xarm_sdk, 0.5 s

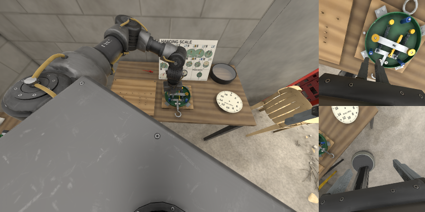R 422 -301 408, 0 0 -100, 0 -100 0, 110. L 480 196 106, 1 0 -100, 64 -77 0, 18. Base. Head 34 63. Camera 103 35 724, 37 26 -89, 56 -83 0
right.set_servo_cartesian([422.1, -300.9, 407.5, 180.0, 0.0, 0.0])
right.set_gripper_position(850)
left.set_servo_cartesian([480.3, 196.5, 106.4, 179.8, -0.3, 39.4])
left.set_gripper_position(136)
base.move(0.0, 0.0, 0.0)
head.move(34.3, 63.1)

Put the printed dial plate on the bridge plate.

right.set_servo_cartesian([421.9, -300.6, 407.7, 180.0, -0.1, 0.0])
left.set_servo_cartesian([480.2, 195.5, 110.6, 179.9, -0.3, 43.9])
base.move(-0.1, 0.1, 0.0)
head.move(34.3, 63.0)
